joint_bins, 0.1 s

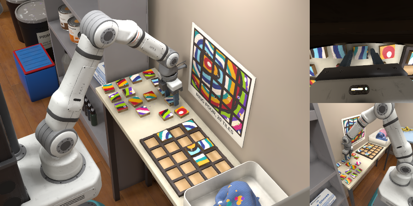R joints -9 26 110 -2 37 8, 574 79 821, 11 0 -99, 4 -100 0, 56. Torso joints 372. Camera -172 -1079 2057, 37 64 -68, 87 -50 0

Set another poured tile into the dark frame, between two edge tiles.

128 128 128 128 128 128 81 128
